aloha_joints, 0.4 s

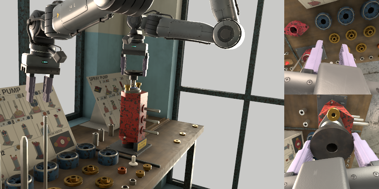R joints -25 7 -16 126 -5 -101 79, 269 -160 329, 0 0 -100, -83 -56 0, 79. L joints -43 6 -2 127 9 -81 -7, 200 275 276, 6 7 -100, -7 -99 -7, 36. Torso joints 736. Base. Camera -564 612 452, 70 -69 -18, -70 -72 7
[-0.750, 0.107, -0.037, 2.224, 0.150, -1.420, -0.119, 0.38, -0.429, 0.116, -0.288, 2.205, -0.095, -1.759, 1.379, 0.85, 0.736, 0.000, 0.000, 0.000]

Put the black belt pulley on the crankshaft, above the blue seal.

[-0.750, 0.107, -0.037, 2.223, 0.150, -1.419, -0.119, 0.38, -0.431, 0.125, -0.291, 2.152, -0.093, -1.701, 1.384, 0.74, 0.736, 0.000, 0.000, 0.000]
